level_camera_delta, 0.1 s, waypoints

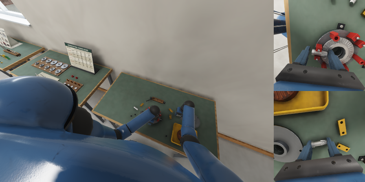R 416 883 327, 0 100 0, -95 0 30, 49. L 127 836 261, 0 100 0, 40 0 92, 62. Base. Camera 1759, 0 82 58, 100 0 0

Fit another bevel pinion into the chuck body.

R500501500500500500490 L501499500500500500501 B500500500
